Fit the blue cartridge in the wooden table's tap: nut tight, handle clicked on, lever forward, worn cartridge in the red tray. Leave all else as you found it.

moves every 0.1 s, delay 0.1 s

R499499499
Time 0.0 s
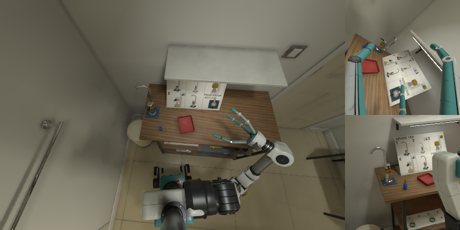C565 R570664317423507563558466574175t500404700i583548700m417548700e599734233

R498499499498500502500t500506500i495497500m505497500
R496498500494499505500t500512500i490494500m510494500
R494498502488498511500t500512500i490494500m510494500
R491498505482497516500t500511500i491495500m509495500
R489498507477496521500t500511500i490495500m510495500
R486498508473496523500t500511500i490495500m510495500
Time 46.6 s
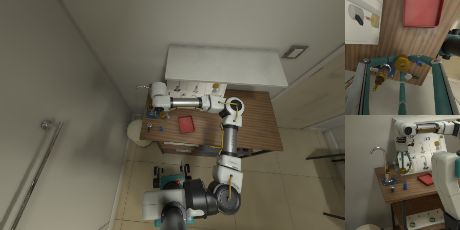C566 R482713345500600500466500406038t500474698i521512699m478512698e571646324

R500540499
R500527499
R499519499
R499511499
hold
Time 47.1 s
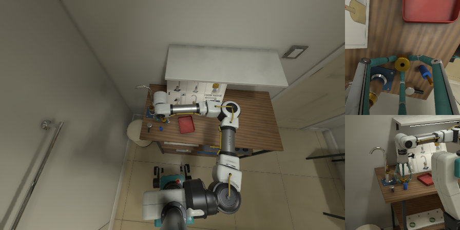C566 R482731345500600500467499406038t500474698i521512699m477512698e572656324

hold
Ri479488493m522488492
hold
Rt500512497i484491495m517491495
R499499499t500504499i494497499m506497499
Rt500499500i500501500m499500500
R499498499t500499500i501501500
Rt500498500i501501500m499501500
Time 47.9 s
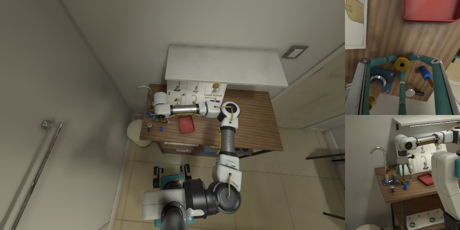C566 R482731345500600500467499406040t500473699i522513699m476513698e572656324

Rt500498500i502501500m498501500
Rt500494500i506504500m495503500
Ri506504500m495503500
Rt500496501m496503501
R500496499t500503501i497498501m503499501
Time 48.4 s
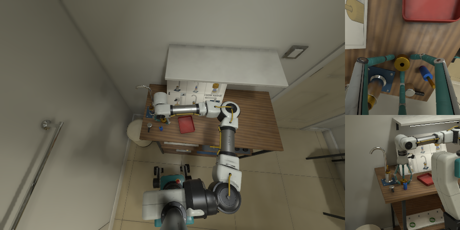C566 R482731345500600500467500406055t500466699i529517699m471516699e572656324

R500489499i497498501m503499501
R499476499t500505500i496498500m504498500
R499462499t500501500i499499500m501500500
R497450500t500509498i489493497m511494497
R495441503t500502500i499499500m501499500
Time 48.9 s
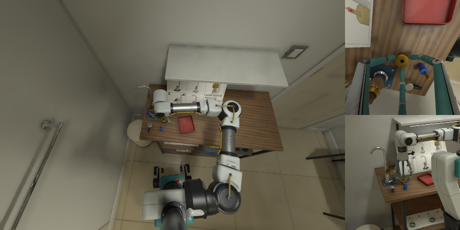C566 R482720345500600500467500406043t500472699i524514699m476514699e572651324

R489441507500502499500t500505499i494496499m506497499e487466501
R481448513500507499500t500498501i504502501m497502502
R471459520500513499500
R463472527500518500500t500498501i503502501
R458482531500520500500
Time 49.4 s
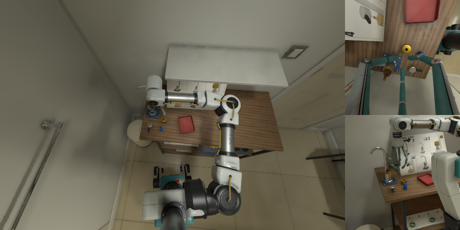C566 R475701350500600500458500409039t500474699i523513699m478513700e565640325

R458490531500520500500
R464500526501517500500
R475515518501511500500
R486526509
R495529503e496514502
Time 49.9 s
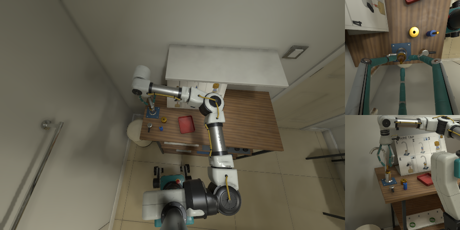C566 R461701362501600499437500422040t500473700i523513700m477513700e546638325

R498525500
R500518499
R499512499
R499507499
hold
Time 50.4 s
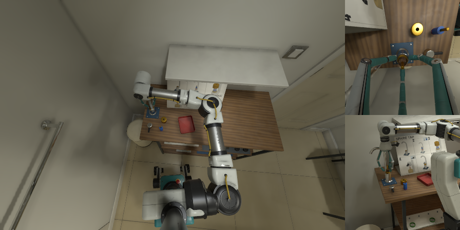C566 R461710362500600500437500423040t500473700i523513700m477513700e545643326

hold
hold
Rt500503500i498499500m502498500
Rt500508500i493496500m507496500
Rt500512500i489494500m511494500
Rt500503499i496498499m504498499
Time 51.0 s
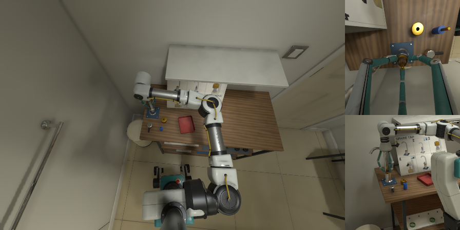C566 R461711362500600500437500422026t500481700i517510700m483510700e545643326

Rt500508498i490495497m510494497
Rt500512496i486492495m514491495
Ri486492495m514492495
Rt500510497m515492495
hold
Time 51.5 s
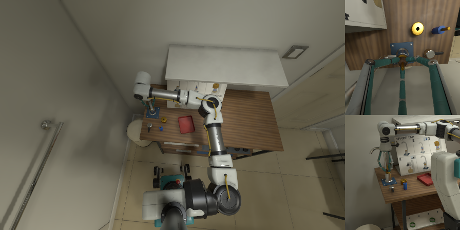C566 R460711362500600500437500422020t500484699i514509699m485509699e545643326

hold
R500491499
R500483499
R501472498
R504468496501501500500
R514474492506502503500
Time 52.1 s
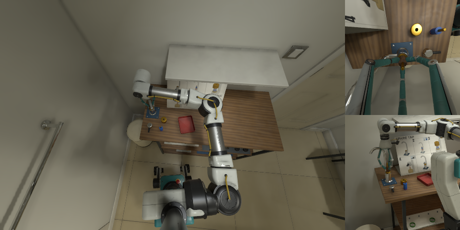C566 R461705362500600500437500422020t500484699i514508699m486508699e545641326

R526484486511503506500e551493498
R539492481516504509500e572499495
R546495477518505510500e581502489
R548496475518506510500
R548498475518505510500
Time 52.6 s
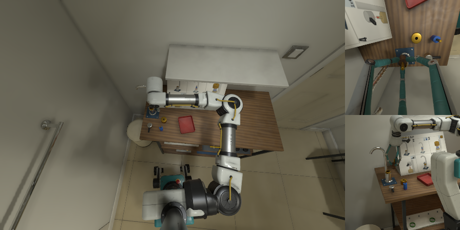C566 R474699357490598520432508427020t500484699i514508699m486508699e567638324

R547499475518505510500
R547501475517505509500
R546501476507505505500
R544501479496505500500
R543500483487505495500
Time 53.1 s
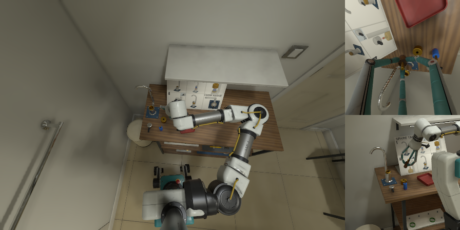C566 R493699349481589541425514435020t500484699i514508699m486508699e596644314

R543502484482506492500i486493495e523489484
R544503483479506491500e520488485
R543504483479506491500
R538506485479505492500
R533509488480505492500
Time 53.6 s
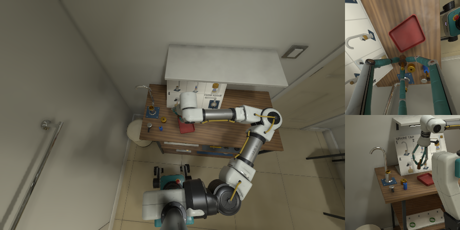C566 R515701340494599514421504439020t500484699i514509699m486508699e607640306

R527519490485504494500
R523529491490502496500
R515531493
R507525496
R501515498500500499500
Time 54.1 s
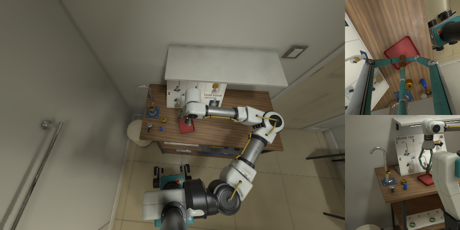C566 R524712336499600499419499442020t500484699i514509699m486508699e610645304

hold
Ri486494495m515493494
hold
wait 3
R498498499
hold
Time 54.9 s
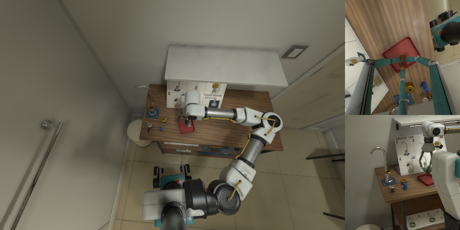C566 R524714336500600500419500442020t500484699i514509699m486509699e610646305

hold
R499498499
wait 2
R500505499
R501512499
R501520499
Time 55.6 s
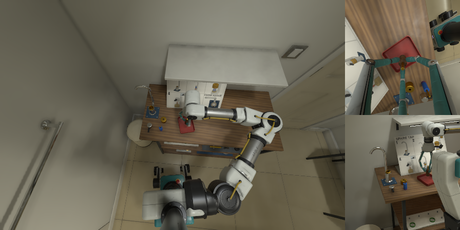C566 R524715336500600500419500442020t500484699i514509699m486509699e610647305

R500522499e505510497
R499520499
R499515499501500500500
hold
R499503499
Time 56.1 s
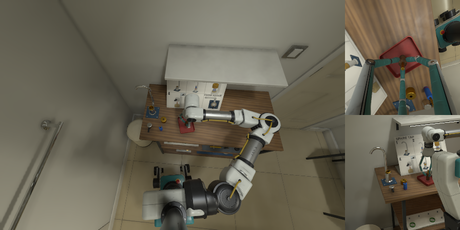C566 R525723336500600500419500442020t500484699i514509699m486509699e610650305

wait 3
R499498499t500504499i493497498m508497498
Rt500499500i500500501m500500501
Ri501500500m499500500
R499498499t500498500i501501500m499500500
Rt500498500i501501499m498501499
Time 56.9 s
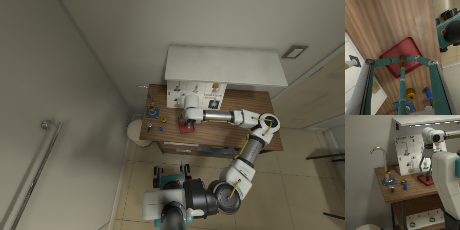C566 R525723336500600500419500442023t500483699i516509700m485509700e610650305

Rt500497500i502501500
Rt500492500i506504500m493504500
Ri506503500
hold
hold
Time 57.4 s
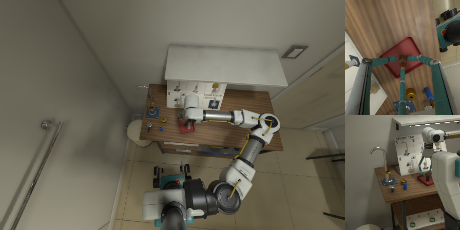C566 R525723336500600500419500442037t500475699i521513699m479513699e610650304

R499492499t500495500i504502500m496502500
R499483499i505502500m495502500
R499468499m496502500
R497459498
R486459495504498502500
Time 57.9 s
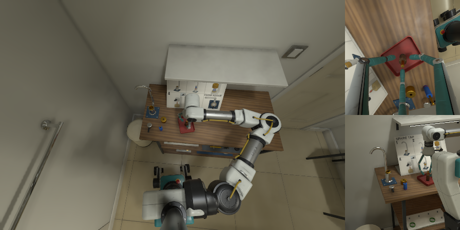C566 R524719336500600500419500442049t500469699i527515699m473515700e610648304

R472467491509495504500e492483504
R459479487513493505500
R450487486516492506500
R445495485513491505500
R443499486509491504500
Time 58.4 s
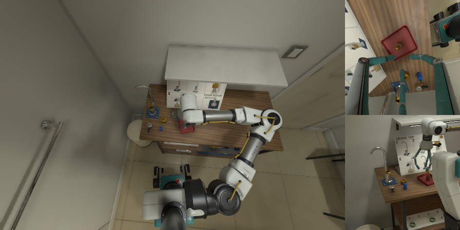C566 R513706334495599513423504437050t500469699i527515699m473516700e606642307

R442502487500491500500
R442504489492491496500
R445506491487492493500
R450507492486492492500e440495522
R461506493489494494500e452498515
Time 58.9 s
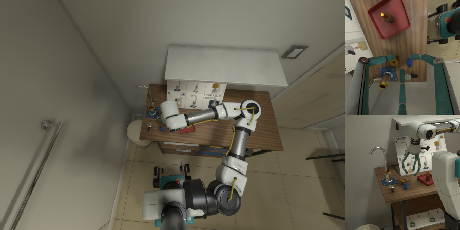C566 R489707329494599512432505427050t500469699i527515699m473516700e584641319

R473503495492496496500
R485501497496498498500
hold
hold
hold
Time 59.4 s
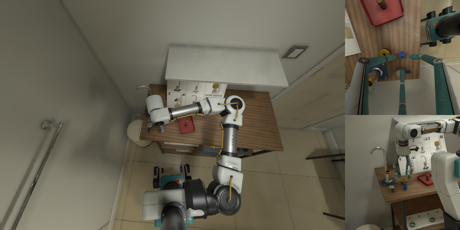C566 R478709326500600500436500423050t500469699i527515699m473516700e570640324

R500508499t500502500i498499500m503499500
R500516500t500503500i495497499m506497499
R500526500t500515496i481489494m520489494
R499530500t500501500i498499500m503498499
R499527499t500497501i504503502m495503501
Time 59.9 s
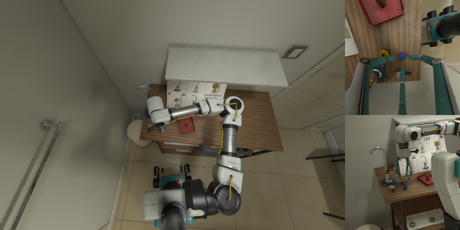C566 R479714327500600500436500423035t500475698i520511698m480512698e570643324

R499521498
R499515499m495503502
R499512499
R499508499
hold
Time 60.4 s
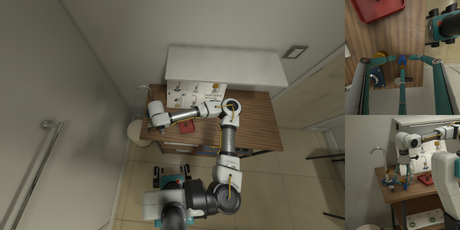C566 R478723326500600500436500423043t500472699i524514699m476515700e570649324

hold
hold
Rt500502500i498499500m503498500
Rt500508500i493496500m508495500
Rt500511500i490494500m511493500
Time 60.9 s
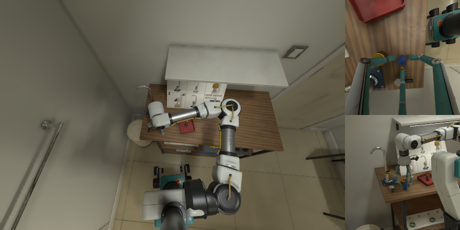C566 R478724326500600500436500423037t500475699i522513699m479513700e570649324

Rt500511500i490494500m509494500
Rt500504500i496497500m505497500
Rt500501500m503498499
Rt500505498i493496497m508495496
Rt500509496i488493495m513492494
hold
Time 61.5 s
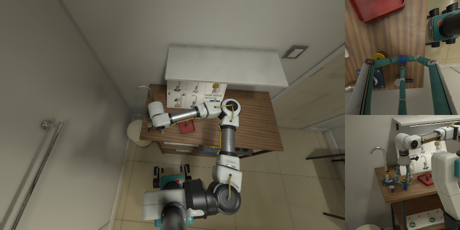C566 R478724326500600500436500423021t500482699i515508699m486508699e570649324

Rt500509497m512493496
hold
Ri488494496
hold
Ri488493495m513492495
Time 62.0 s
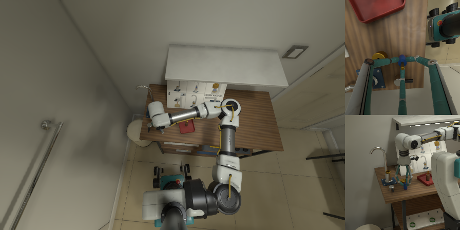C566 R478724326500600500436500423020t500483698i514508699m486508699e570649324

R499497499t500509498
R499491499i487493495m513491495
R499481499t500510497
R499465499e503478498
R499452500
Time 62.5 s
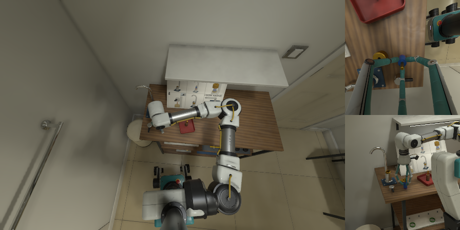C566 R478721326500600500436500423020t500483699i514508699m486507699e570646324

R496443506
R492444514
R483458530i488492496m514492495
R476475544
R470490554
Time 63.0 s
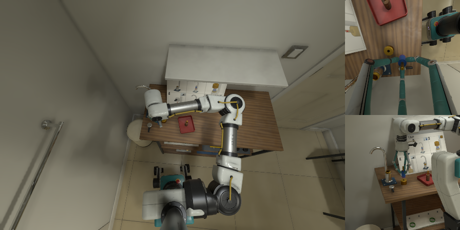C566 R476701332500600501436500423020t500483698i514508699m486507699e567637324

R469496558e462500504
R470499555
R473499551
R479499540
R485499529
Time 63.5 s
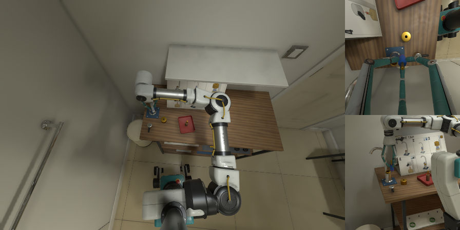C566 R464699355500600499436499423020t500483698i514508699m486508699e550636325

R492499515
Ri488491495
hold
hold
hold
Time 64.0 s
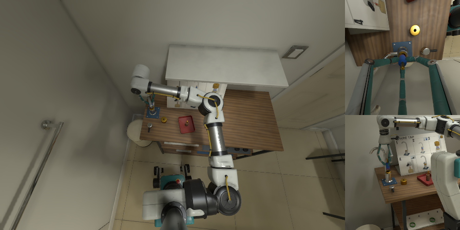C566 R461699362500600500436500423020t500483699i514508699m487508699e544637325

hold
R499499498
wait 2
R499503498
R498508497
R498511497
R498511498
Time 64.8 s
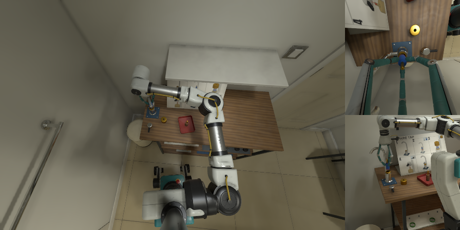C566 R460701362500600500436500423020t500483699i514508699m487508699e545638325

R499509499
R499508499
R499505499
hold
hold
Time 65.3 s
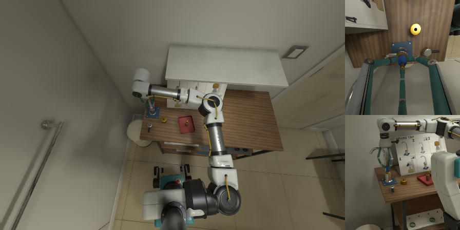C566 R460704362500600500436500423020t500483699i514508699m487508699e545640325

hold
R499503498
R499507498
R499512499e502505500
R499513499
R499512499
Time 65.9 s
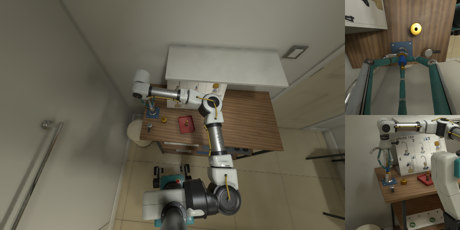C566 R460707362500600500436500423020t500483699i514507699m487508699e545641326

R499510498
Ri487493494m512491495
R500503498
hold
hold
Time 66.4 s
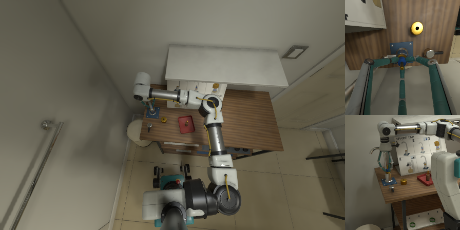C566 R460711362500600500436500423020t500482699i514507698m486507699e545643326

R499500499t500505499i494497498m506496498
Rt500499500i500500501m500500501
R499499499i501500500m499500500
Rt500499500i501501500m498501500
Rt500499500i501501499m497502500
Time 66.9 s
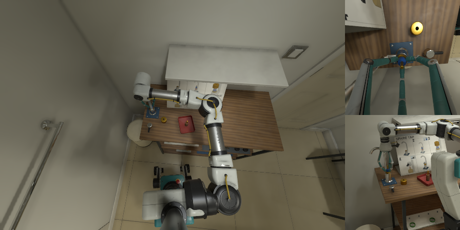C566 R460711362500600500436500423023t500480699i516508699m485507699e545643326

Rt500498500i502501500m497502500
Rt500493500i506504500m493505500
Ri506504500
Rt500496500i505504500m495504500
hold
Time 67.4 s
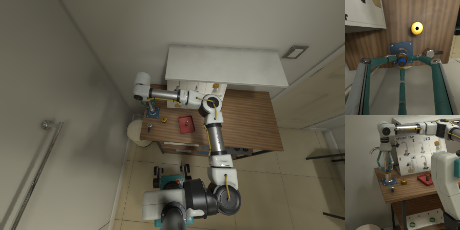C566 R460711362500600500436500423039t500473699i522512699m478513699e545643326

R499496499t500495501i505504501m495503501
R499489499t500490501i510506501m491505501
R501477498t500489500i510506500m490506500
R503464496500499500500i507504500
R511462490500495500500
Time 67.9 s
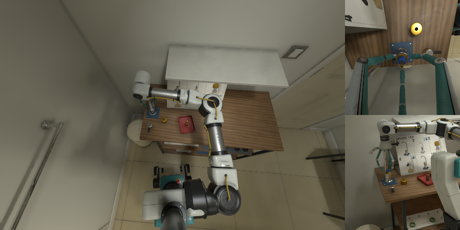C566 R461705361500600500437500423063t500462699i533519699m467519700e546640325

R524473480500489500500e530487498
R536487472500483500500e544494498
R542498467499479500500
R541507468499479500500
R535518471499482499500
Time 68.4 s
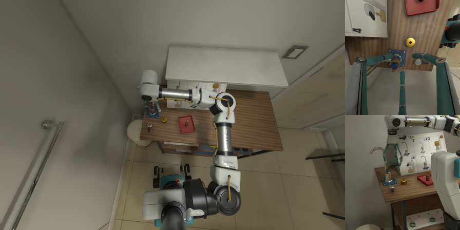C566 R473698353499600501453500412065t500461699i533520699m466520699e558637325

R527530477499487499500
R518540484
R510543491e515522499
R504536496e508518500
R500523498
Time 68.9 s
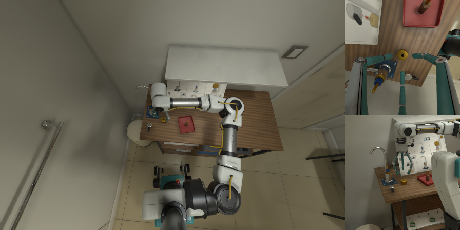C566 R482714345500600500467500406065t500461699i533520699m466520699e571646324

hold
R499503499
hold
hold
R499506499t500502500i497498500m503498500
R499512499t500510499i488493498m512493498
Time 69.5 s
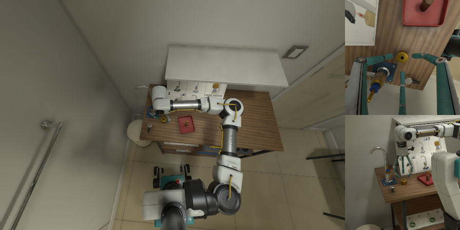C566 R482717345500600500467500406065t500461699i533520699m466520699e572647324

R499521499t500503499i496497499m504497499
R499524499t500499500i502501500m498501500
R499524499t500495501
R499521499
R499517499
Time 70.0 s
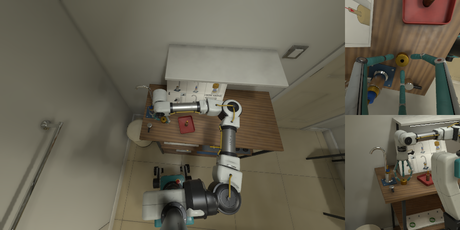C566 R482725345500600499467499406059t500464699i531518699m469518699e572652324

R499515499
R499509499501500500500
hold
hold
hold
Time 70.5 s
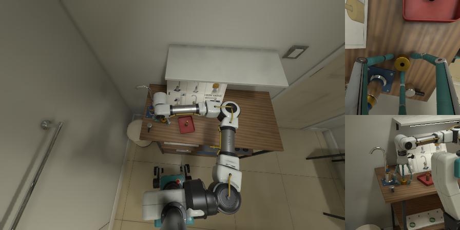C566 R482731345500600500467500406060t500463699i531518699m468518699e572655324

Rt500503500i498499500m502499500
Rt500508500i493496500m507496500
Rt500512500i490494500m510495500
Rt500511500i490495500m510495500
Rt500505499i495497499m505497499
Rt500510497i488493496m512493496
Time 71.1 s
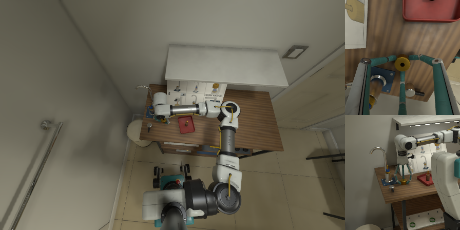C566 R482731345500600500467500406041t500473700i523514699m477514699e572655324

Rt500517494i479487492m521487492
Rt500518494i477486492m522487492
hold
Rt500516495m522487492
hold
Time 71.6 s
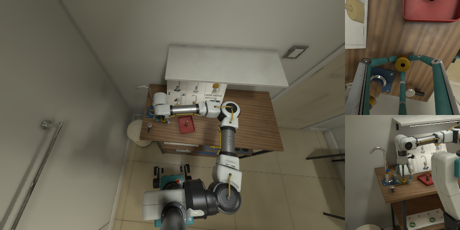C566 R482731345500600500467500406038t500475698i522513699m478513699e572655324

Ri478486492
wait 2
R499491499
R500481499
R500465499
R500452499e501473499
R499442499e499467499
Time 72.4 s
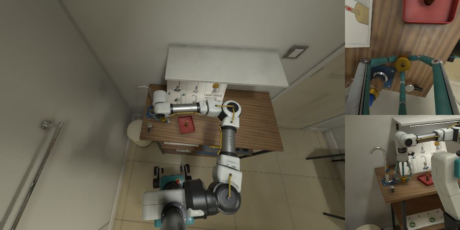C566 R482724345500600500467500406038t500475698i522513699m478513699e572653324

R496437501e495465499
R488439507e487469500
R479444516e473472502
R466460525e459480504
R456476532
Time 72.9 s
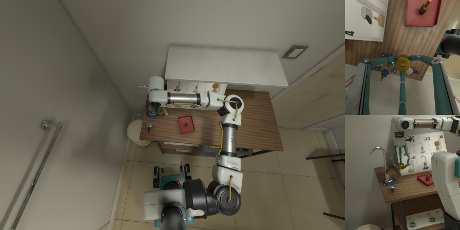C566 R478700348500600500467500406038t500475698i522513699m478513699e568639324

R453490534
R456497532
R469508523
R482518513
R493524505
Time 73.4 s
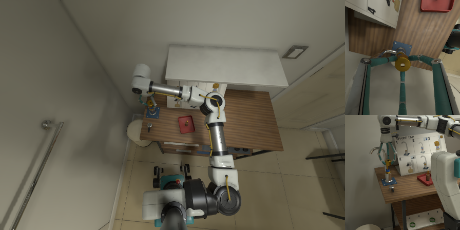C566 R462697361500600499467499406038t500475698i522513699m478513699e547636325

R497523501
R499519499
R499515499e501507501
R499509499t500515496
R499503499
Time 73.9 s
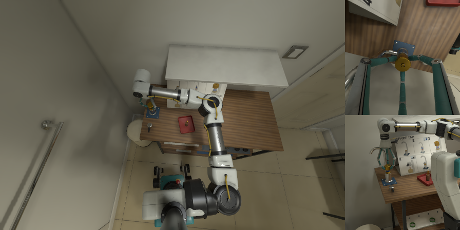C566 R461707362500600500467500406038t500475698i522513699m478513699e545642326

hold
hold
R499504499t500520494i472482488m528484489
R499508499t500533488i457474478m543475479
R499512499t500537485i452471473m548472474
R499512499t500537485m548472474
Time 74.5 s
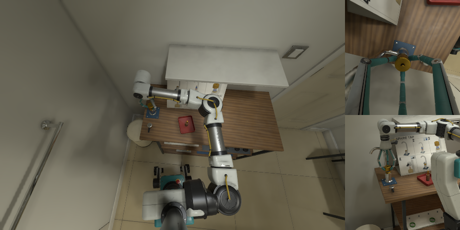C566 R461708362500600500467500406037t500476698i522513698m478513698e545642326

R499508498500504500500i452471473
R499504498500511500500
R500500498500523500500
R500500498500535500500e500499500
R499500498500548500500
